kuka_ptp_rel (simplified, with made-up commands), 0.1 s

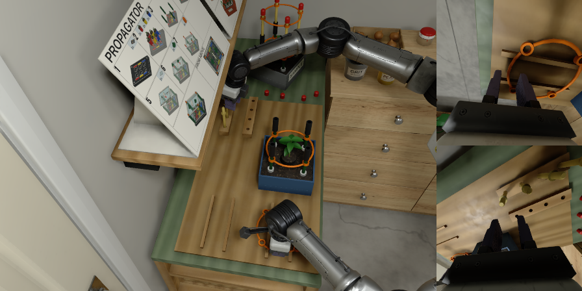R joints 102 41 -109 60 98 -81 48, 673 -402 171, 9 -6 -99, -50 -87 0, 31. L joints 79 25 -85 83 80 -90 43, 587 103 63, 0 1 -100, -26 -97 -1, 30. Torso joints 251. Base. Camera 726 545 1093, 1 -63 -77, -100 7 -7

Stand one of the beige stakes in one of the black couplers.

R: PTP_REL {A1 -1.61, A2 -3.39, A3 0.82, A4 -8.03, A5 1.42, A6 -1.83, A7 -4.53}
L: PTP_REL {A1 0.04, A2 0.00, A3 0.01, A4 -0.11, A5 0.00, A6 -0.01, A7 -0.11}
